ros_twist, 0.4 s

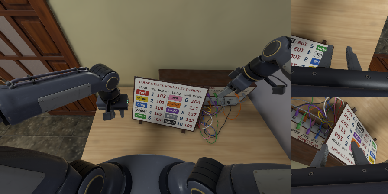R 384 -350 378, 19 15 -97, -65 76 -1, 50. L 307 124 309, 0 0 -100, 0 100 0, 29. Base. Head 0 52. Camera 46 -1 774, 61 0 -79, 0 -100 0

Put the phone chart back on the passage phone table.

right_twist: {linear: {x: -0.181, y: 0.037, z: -0.008}, angular: {x: 0.08, y: -0.20, z: -1.31}}
right_gripper: {position: 0.050}
left_twist: {linear: {x: -0.001, y: -0.001, z: 0.000}, angular: {x: 0.00, y: 0.00, z: 0.00}}
left_gripper: {position: 0.029}
cmd_vel: {linear: {x: 0.000, y: 0.000}, angular: {z: 0.000}}
head: {pan: 0.00, tilt: 0.00}
